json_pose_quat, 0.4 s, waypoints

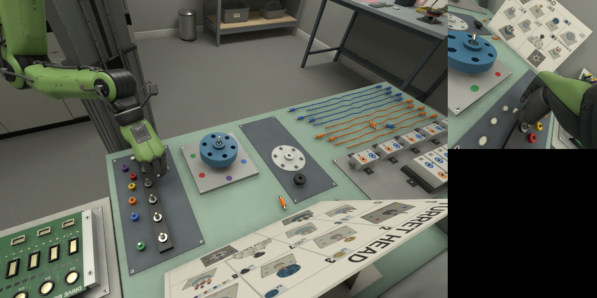R 397 -282 895, 0 0 -100, 91 -40 0, 12, tips 15 28 124, 15 66 126, 6 44 74, -10 41 66. Base. Camera 701 -514 1365, -30 60 -74, 87 49 5
{"arm": {"position": [0.397, -0.282, 0.895], "rotation": [0.000, 0.838, 0.546, 0.000], "gripper": 0.012, "thumb": [0.015, 0.028, 0.124], "index": [0.015, 0.066, 0.126], "middle": [0.006, 0.044, 0.074], "ring": [-0.010, 0.041, 0.066]}, "base": [0.000, 0.000, 0.000]}

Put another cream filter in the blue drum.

{"arm": {"position": [0.396, -0.283, 0.867], "rotation": [-0.005, 0.827, 0.562, -0.024], "index": [0.015, 0.067, 0.126]}}
